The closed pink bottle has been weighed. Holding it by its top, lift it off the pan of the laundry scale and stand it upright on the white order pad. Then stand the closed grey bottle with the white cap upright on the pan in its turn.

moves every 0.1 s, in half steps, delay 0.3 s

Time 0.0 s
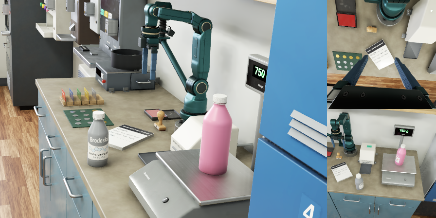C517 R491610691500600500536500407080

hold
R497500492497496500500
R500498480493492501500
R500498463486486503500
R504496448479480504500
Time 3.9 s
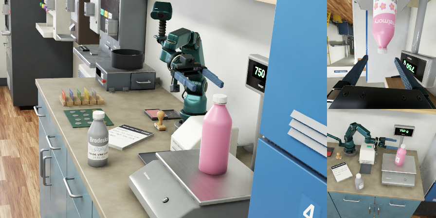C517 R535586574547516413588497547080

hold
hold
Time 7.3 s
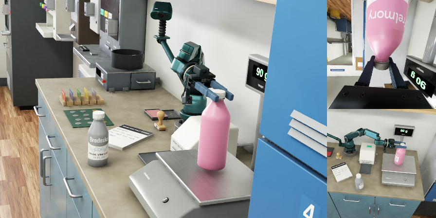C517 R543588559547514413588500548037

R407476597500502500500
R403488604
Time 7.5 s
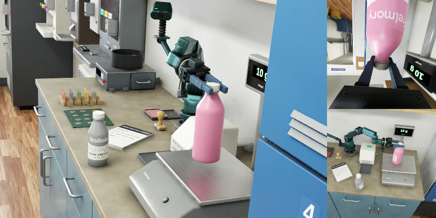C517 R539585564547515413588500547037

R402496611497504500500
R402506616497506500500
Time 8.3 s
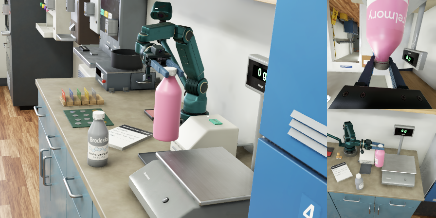C517 R510584597542514410591500542037

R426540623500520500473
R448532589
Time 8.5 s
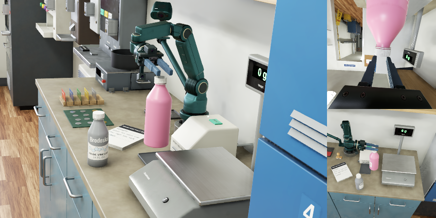C517 R503586606539514409592500539027

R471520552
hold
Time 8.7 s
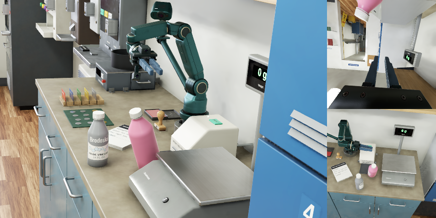C517 R497588616534514407594500534005

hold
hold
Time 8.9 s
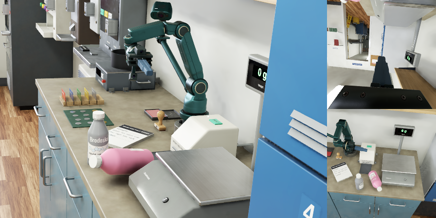C517 R492591623530513405595500530000

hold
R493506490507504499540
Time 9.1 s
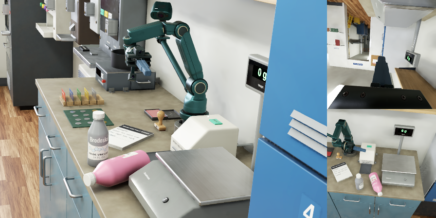C517 R491592625529514405596500530000

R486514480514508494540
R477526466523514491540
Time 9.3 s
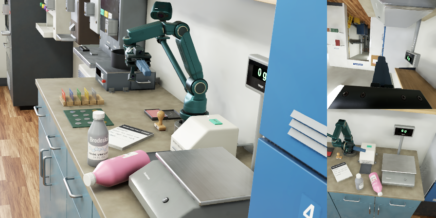C517 R491592625529514405596500530000

R470536459531518489540
R464546448535522487535
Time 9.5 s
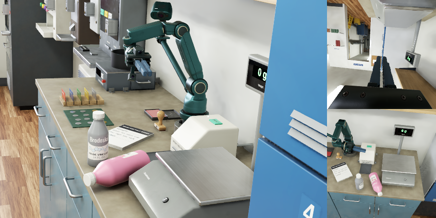C517 R491592624529515405596499529021

R459552442538526487500
R456558434540530486500
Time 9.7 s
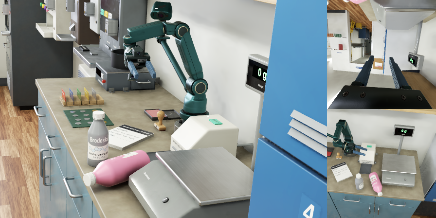C517 R489594621526520405597495525059

R454562430541532487500
R454568427540536486500
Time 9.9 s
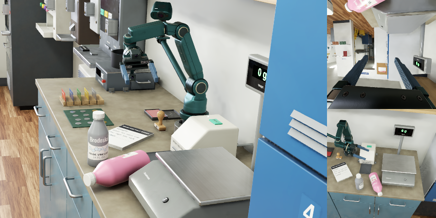C517 R487598618522529407598490519080

R453572425538538487500
R453576425535540487500
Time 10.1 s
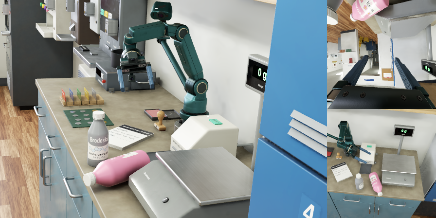C517 R483602613516538409598484510080

R456578425531540489500
R456582428530544490500
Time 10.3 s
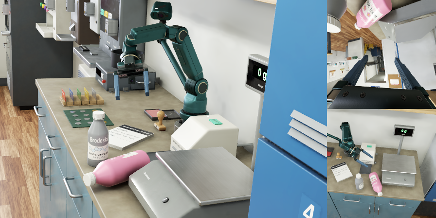C517 R480608607509547412598480500080

R457586432527546490500
R460590438524546490500
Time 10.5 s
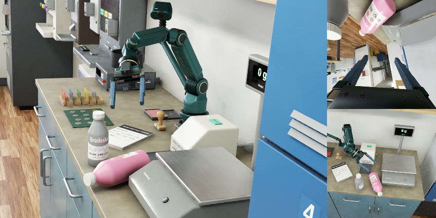C517 R476614601503556417597477488080

R460590444520546491500
R463588452516546493500
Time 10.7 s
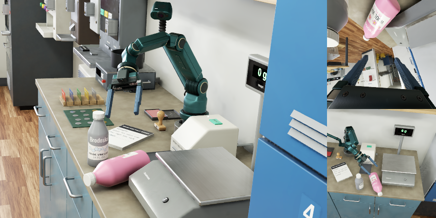C517 R473620596495562422594476475080

R464586459511544494500
R469582466508542494500
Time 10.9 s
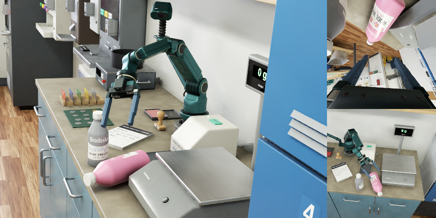C517 R470627591488567427589475462080

R473574473507536496500
R477564480504532496500
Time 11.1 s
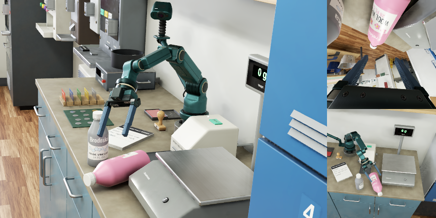C517 R467634587481571432583476451080

R482550487503524497500
R487534493501516499500
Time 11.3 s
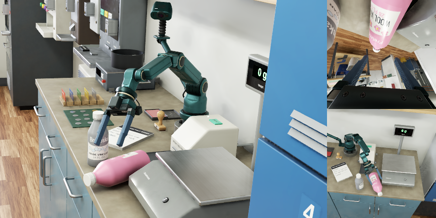C517 R464640584475573436577476441080

R493518496
R497506497500504500500
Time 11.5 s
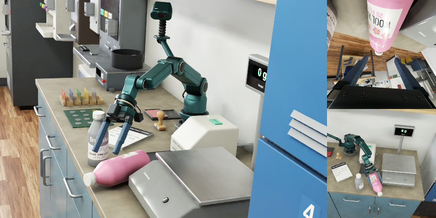C517 R463645583470574440572476435080

R499502499
hold
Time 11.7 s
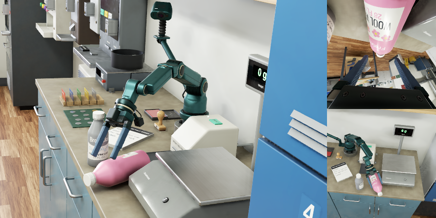C517 R462648582468574441569476432080

hold
R499510496
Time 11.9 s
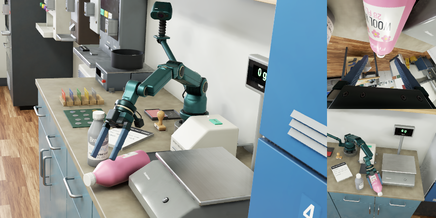C517 R462648582467574442568476431080

R497522492
R497536486500502500500
R496544482
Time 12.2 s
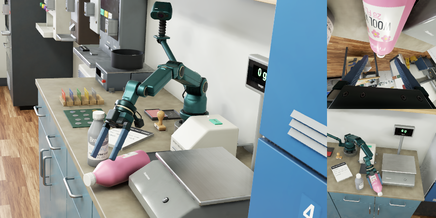C517 R462648582467574442568476431080

R496548479
R494546480
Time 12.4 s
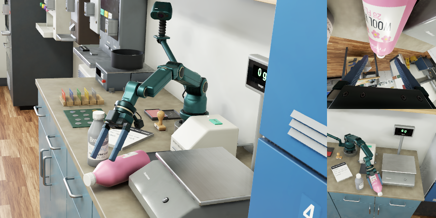C517 R461649582467574442568476431080

R496538484
R497526489
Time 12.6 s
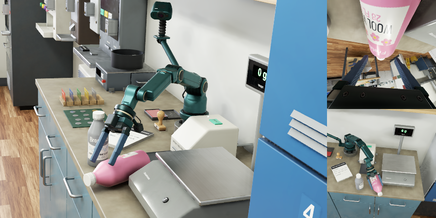C517 R461652581467574442568476430080

R499516493
hold
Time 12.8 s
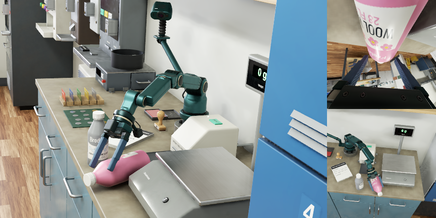C517 R461656579467574442567476430080

hold
R500500500500500500485
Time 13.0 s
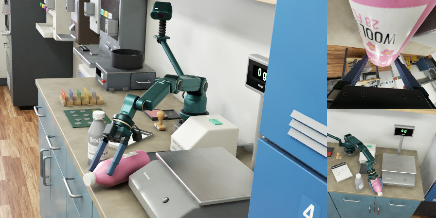C517 R460659578467574442567476430080

hold
R500500500
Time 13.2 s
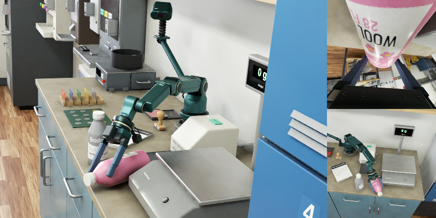C517 R460659577467574442567476430080

hold
R500500500500500500496
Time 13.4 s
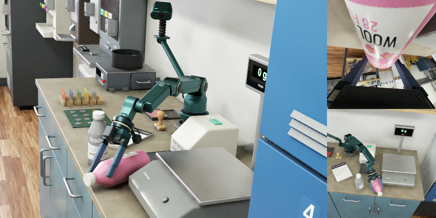C517 R460659577467574442567476430069

hold
hold
hold
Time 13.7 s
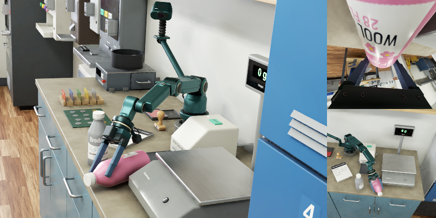C517 R460659577467574442568476430068

R500502500500500500492
R499502501500502500500
R496502507503506500500
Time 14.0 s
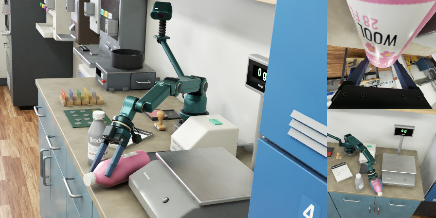C517 R460659577467574442568476430068

R492504511503512500500
R487504518506520500500
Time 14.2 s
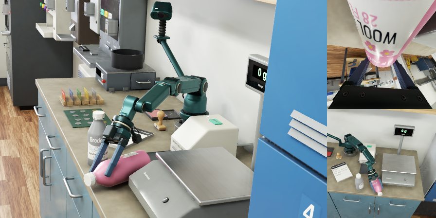C517 R460659577467574442568476430065

R485504524507528499508
R487504530510532499500
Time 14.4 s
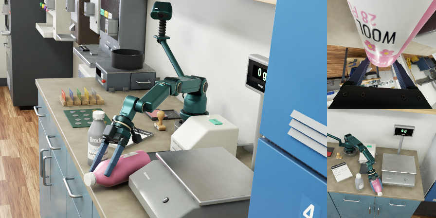C517 R460659578466574443567476429063

R493504533510534499500
R502504533510530499500
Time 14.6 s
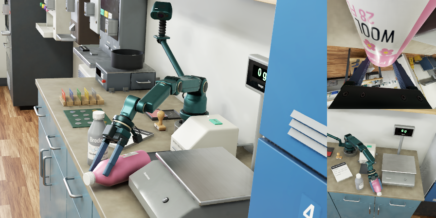C517 R459659579463575445563477426062

R509504531510526499500
R511504525507520499500
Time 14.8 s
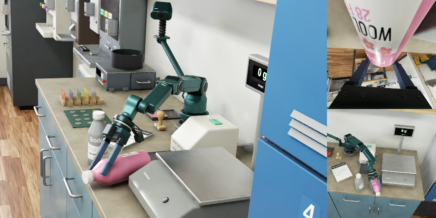C517 R458659581459576450556478420062

R513504518507514499500
hold
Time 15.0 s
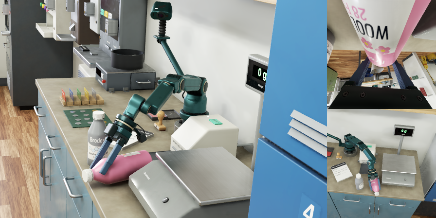C517 R458659583455578455550480416062

hold
hold
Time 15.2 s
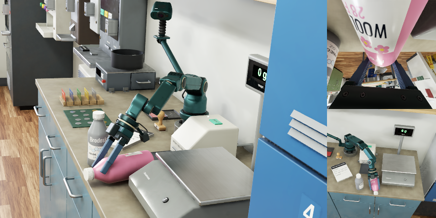C517 R459659585453578459545481413062

hold
R506504506
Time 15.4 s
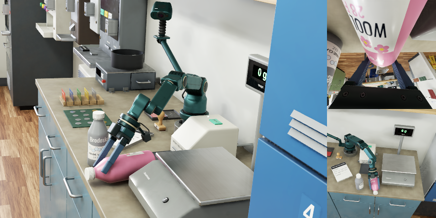C517 R459659586453579461543482412062

R513504507501502499500
R524504513503504497500
R534504517503506494500
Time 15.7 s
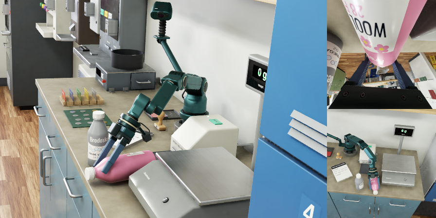C517 R459659586453579461543482411062

R544504521504508493500
R550504524504508493500
